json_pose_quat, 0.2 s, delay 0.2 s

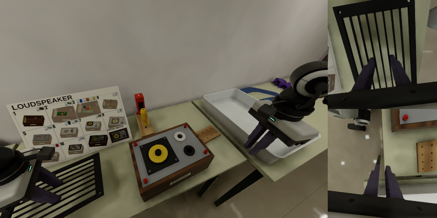R 300 -359 952, 0 0 -100, 100 -3 0, 15. L 329 317 861, 1 0 -100, -95 -31 -1, 39. Base. Camera 154 -16 1305, 76 -15 -63, -19 -98 0
{"right": {"position": [0.300, -0.359, 0.952], "rotation": [0.000, -0.717, -0.697, 0.002], "gripper": 0.015}, "left": {"position": [0.329, 0.317, 0.861], "rotation": [0.001, -0.810, 0.586, -0.003], "gripper": 0.039}, "base": [0.000, 0.000, 0.000]}

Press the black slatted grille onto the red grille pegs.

{"right": {"rotation": [0.000, -0.717, -0.697, 0.001]}, "left": {"position": [0.341, 0.233, 0.919], "rotation": [-0.001, -0.803, 0.595, -0.004], "gripper": 0.029}}
